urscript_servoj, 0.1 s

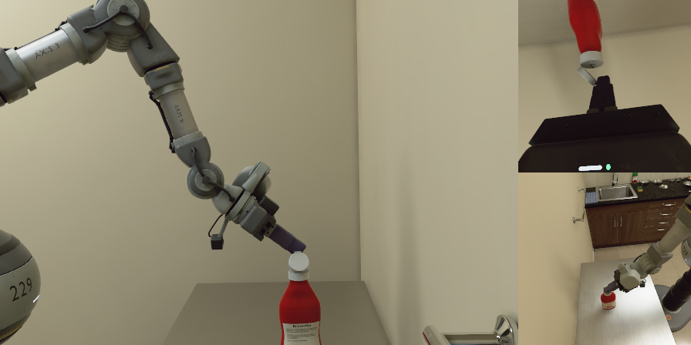R joints -31 56 -14 109 11 -32 10, 624 177 236, 77 9 -63, -12 99 0, 0. Torso joints 341. Camera 627 -846 499, -7 99 -11, 100 7 -4
servoj([-0.5480, 0.9687, -0.2363, 1.9012, 0.1879, -0.5669, 0.1756])
rq_move(255)
set_torso([0.341])

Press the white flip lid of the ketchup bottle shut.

servoj([-0.5140, 0.9413, -0.2316, 1.9186, 0.1490, -0.5633, 0.1801])
rq_move(252)
